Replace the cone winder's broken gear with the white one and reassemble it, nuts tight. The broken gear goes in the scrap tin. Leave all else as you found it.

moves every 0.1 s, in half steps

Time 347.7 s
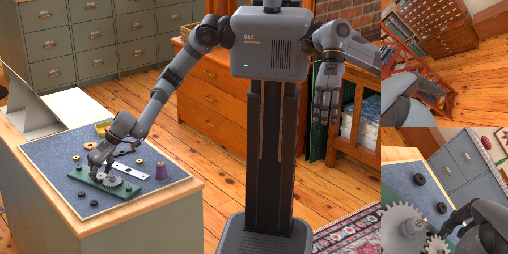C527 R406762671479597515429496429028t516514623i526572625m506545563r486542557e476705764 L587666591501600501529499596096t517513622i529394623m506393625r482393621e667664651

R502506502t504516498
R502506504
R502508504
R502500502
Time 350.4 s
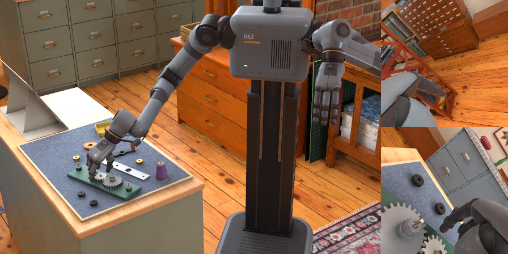C527 R406760672479597515429496429043t517506624i527587625m506543575r487540566e476705765 L587666591501600501529499596096t517513622i529394623m506393625r482393621e667664651

R502440502
R502426504
R502418504
R502420502
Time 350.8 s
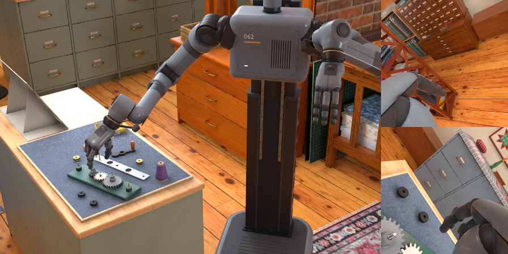C527 R407744672479597515430496429043t517506624i527587625m506543575r487540566e473701767 L587666591501600501529499596096t517513622i529394623m506393625r482393621e667664651

R502428502
R502442502
R500458502e474488476
R500476502
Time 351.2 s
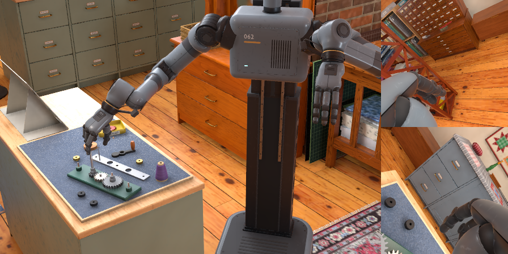C527 R407730671479597515430496429043t517506624i527587625m506543575r487540566e470698767 L587666591501600501529499596096t517513622i529394623m506393625r482393621e667664651

R502492504
hold
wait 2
Rt500498500i500503500
Rt500492500i501509500
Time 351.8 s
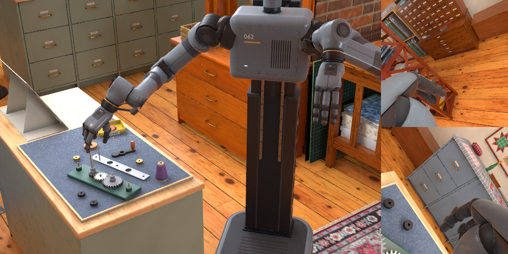C527 R407729671479597515430496429044t517505624i527588625m506543575r487540566e469698768 L587666591501600501529499596096t517513622i529394623m506393625r482393621e667664651

Rt500486500i501515500
Rt500484498i501515498
Rt500488498
hold
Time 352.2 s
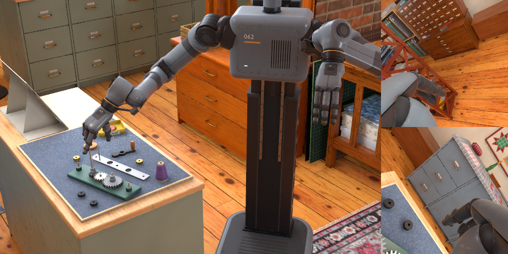C527 R407729671479597515430496429067t517488622i529601625m506543575r487540566e469698768 L587666591501600501529499596096t517513622i529394623m506393625r482393621e667664651

hold
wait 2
R510498519498502498500t500506502i500501500
R517496535t500513502i499496500
R524494548496502496500t500516500i499490500
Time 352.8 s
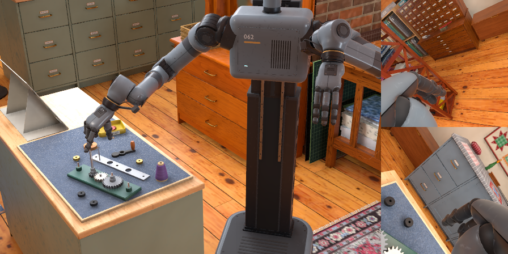C527 R408729674480597515429496430066t517489623i529601625m506543575r487540566e471698771 L587666591501600501529499596096t517513622i529394623m506393625r482393621e667664651

R527492558494502494500t500513497i499489499
R529492562494504494500t500510492i499491495
R529494560496504494500t500511486i499490488
R529494558496502494500t500509490i499490489
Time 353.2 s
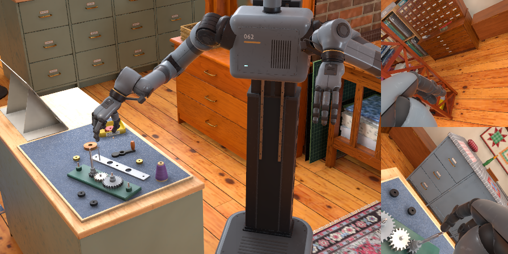C527 R415726687484598510427495431038t517509617i527585621m506543575r487540566e480697782 L587666591501600501529499596096t517513622i529394623m506393625r482393621e667664651

R529498558496502496500t500503500i500496499m500500499r500500499
R526510552496504496500t500500498i500500498m500501500r500500501
R521526540496502496500t500499499i500500498
R512540523t501504497i500495496m500500499r500500499
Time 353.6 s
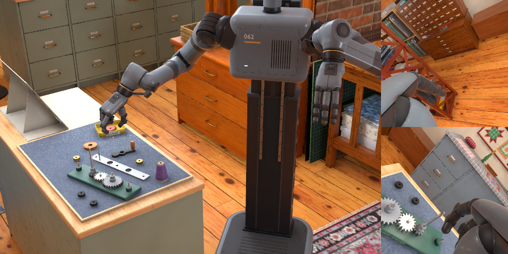C527 R420728697487599507426495433032t517513612i527580615m506544574r487540567e491696791 L587666591501600501529499596096t517513622i529394623m506393625r482393621e667664651

R505548510500500498500t500500498i500500498m500500501r500500499
R502552504t501500500r500500499
R502552502t500503500i500497500m500500499r500500499
R502550502t500499500i500500499m500499500r500500501
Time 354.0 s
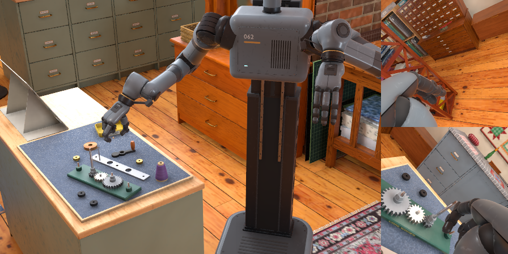C527 R420738698488599507426496433031t517514610i527580613m506544575r487540566e494698791 L587666591501600501529499596096t517513622i529394623m506393625r482393621e667664651

R502548502t500503499i500497499m500500499r500500499e490516477
R502550504t500506499i500495498m500500497r500500497e490516477
R502552504t500509498i499492498m500500497r500500497
R500550502t500498500i500502500m500500501r500500502
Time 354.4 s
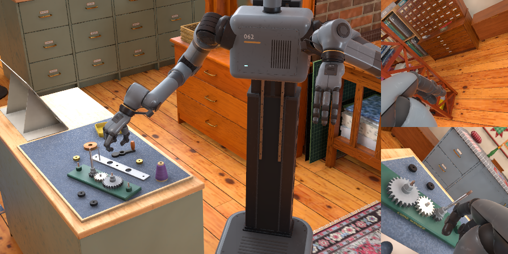C527 R420750698487599507426496433022t517520610i526573611m506544572r487540563e496700789 L587666591501600501529499596096t517513622i529394623m506393625r482393621e667664651

R502550502t500495498i501505498m500500503
R502550502
R502548502
R502542502
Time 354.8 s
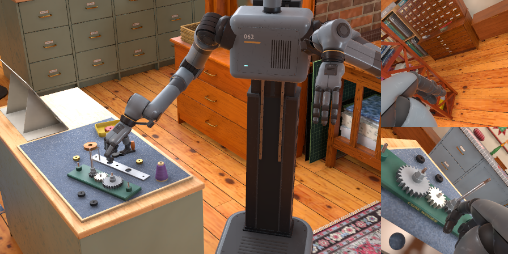C527 R420760698488599507426496433029t517516608i527578609m506544575r487540567e498703787 L587666591501600501529499596096t517513622i529394623m506393625r482393621e667664651

R502534502t500499500
R502520502
hold
hold
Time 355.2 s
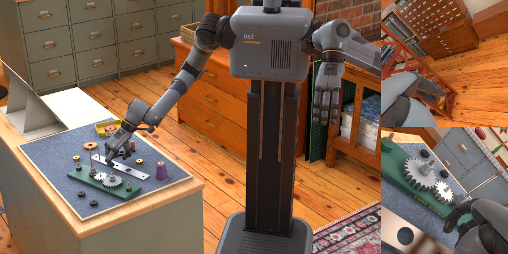C527 R420765698487599507426495433029t517515608i527578609m506544575r487540567e499705785 L587666591501600501529499596096t517513622i529394623m506393625r482393621e667664651

R500500504
R500502504
R500510504
R500518504
